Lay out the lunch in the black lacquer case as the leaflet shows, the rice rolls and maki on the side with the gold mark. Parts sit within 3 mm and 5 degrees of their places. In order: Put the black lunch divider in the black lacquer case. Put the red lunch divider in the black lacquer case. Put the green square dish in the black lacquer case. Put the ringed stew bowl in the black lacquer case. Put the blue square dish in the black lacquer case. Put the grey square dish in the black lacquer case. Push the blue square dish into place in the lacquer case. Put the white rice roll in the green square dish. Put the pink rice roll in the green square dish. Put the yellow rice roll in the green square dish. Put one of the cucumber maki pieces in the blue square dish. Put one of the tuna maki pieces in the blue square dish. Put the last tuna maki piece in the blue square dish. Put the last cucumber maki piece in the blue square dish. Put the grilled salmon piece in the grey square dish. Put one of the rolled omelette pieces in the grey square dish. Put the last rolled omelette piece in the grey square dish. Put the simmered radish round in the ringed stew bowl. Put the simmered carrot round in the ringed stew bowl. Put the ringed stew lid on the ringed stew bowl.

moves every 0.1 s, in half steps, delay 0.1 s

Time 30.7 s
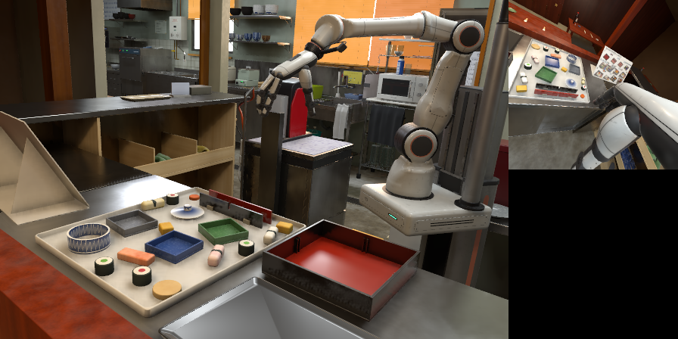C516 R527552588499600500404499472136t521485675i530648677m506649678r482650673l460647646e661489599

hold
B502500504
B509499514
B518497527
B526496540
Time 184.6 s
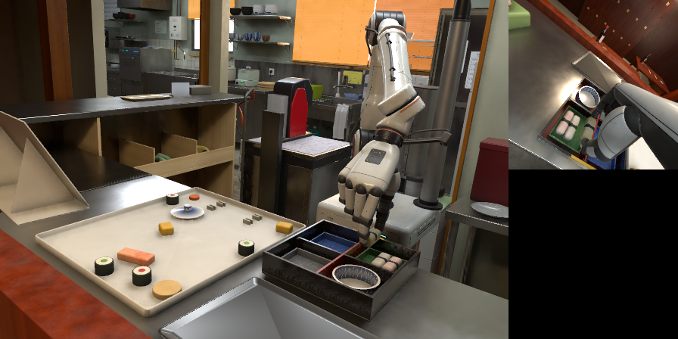C516 R568598465504600505437506423034t522528677i521604678m509562595r486559584l469558576e595487584

hold
hold
hold
hold
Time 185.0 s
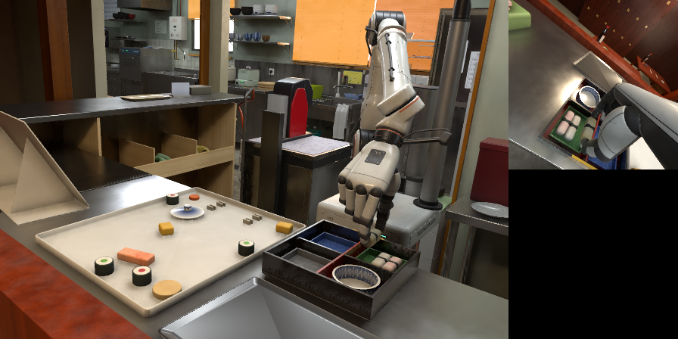C516 R568598465505600504437506423034t522528677i521604678m509562595r486559584l469558576e596487584

R496500500
hold
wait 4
Rt499505499
hold
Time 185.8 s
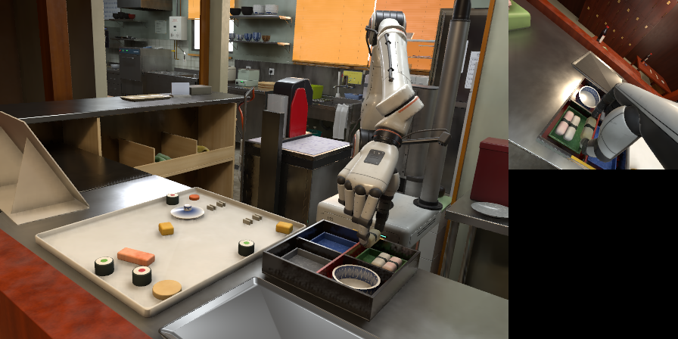C516 R568598465505600504437506423034t522528677i521604678m509562595r486559584l469558576e596487583

hold
R499516503
R499534503
R499538503
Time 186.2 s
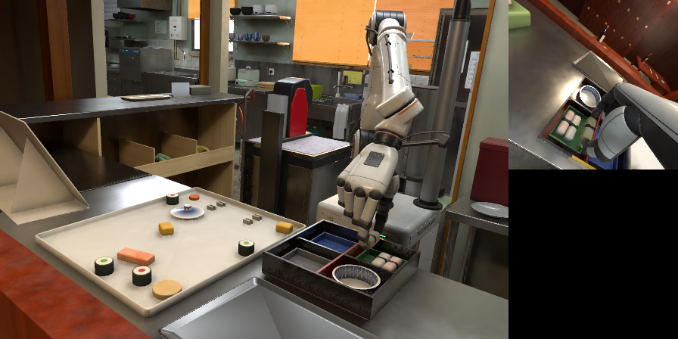C516 R568601465504600505437506422034t521528676i521604678m509562595r486559584l469558576e596487583

R498532501
R498524501
R499518503
R499508503
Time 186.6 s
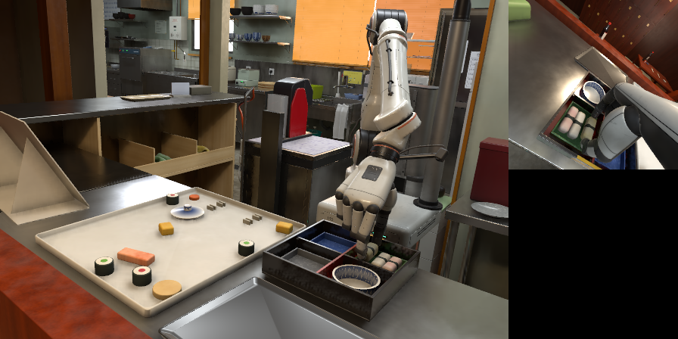C516 R568607465505600505437507422034t521528676i521604678m509562595r486559584l469558576e595486578

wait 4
Rt500503500i500497500
Rt500501500i500499500
Rt500499500i500501500
Rt500498500i500502500
Rt500498500i500502500
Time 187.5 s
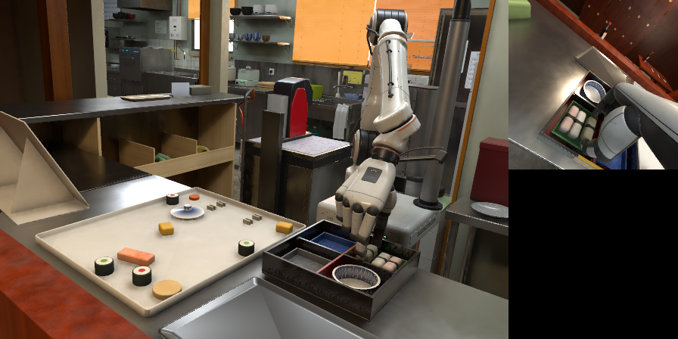C516 R568608465505600504437506423035t521527677i521605678m509562595r486559584l469558576e595486578

Rt500497500i500503500
Rt500496500i500505500m500499504r500499503l500499502
Rt501496500m500499507r500501505l501498505
Rt501498500m500500508r500500505l501499506
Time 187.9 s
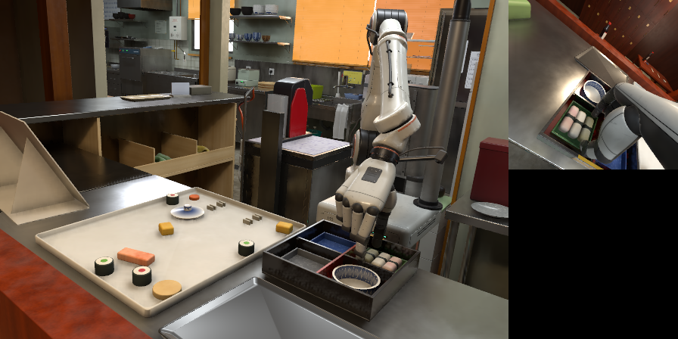C516 R568608465505600504437506423040t520524677i521609678m509562596r486559584l469557577e595486578

Rm500500506r500501504l501499505
Ri501502500r500500503
Rm500500502r500499502l500500502
Rr500499502
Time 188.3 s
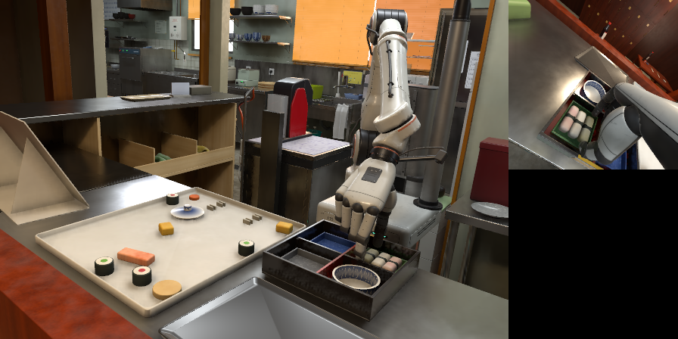C516 R568608465505600504437506423043t521522677i521610678m509561604r486559591l470555584e595486578

hold
Rr500499502
hold
Ri500502500
R498486501
R498462501
R478448499500502500500t500506500i500496500
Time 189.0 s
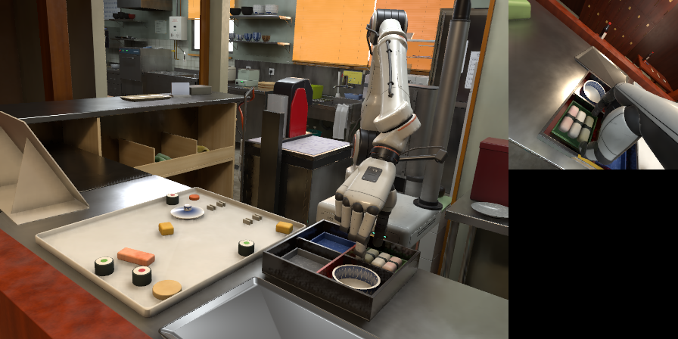C516 R568607465504600504437506422044t521522677i522612678m509562605r486557594l469556584e595486578

R446452496499510498500i500491500
R416466494499516498500i500495500
R399484493497520499500t500504500i500495500
R391492493496520500500t500501500i500499500
